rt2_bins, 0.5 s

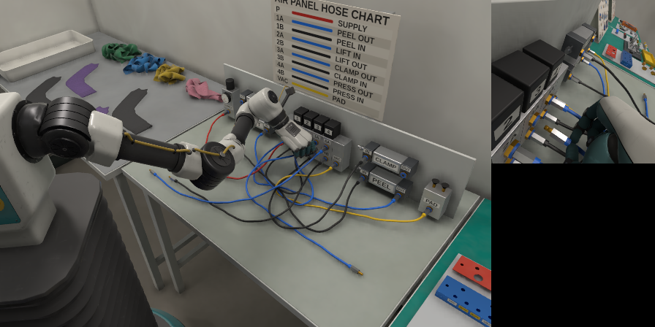R 335 -722 77, 16 -17 -97, -72 -70 1, 0, tips 17 37 107, 19 52 108, 7 46 61, -10 44 55, -22 43 50. Base. Camera -646 -529 854, 78 0 -63, -6 -100 -7

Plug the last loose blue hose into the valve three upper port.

0 134 121 129 128 128 128 255 128 128 128 128 128 128 128 128 128 128 128 128 128 127 129 128 128 128
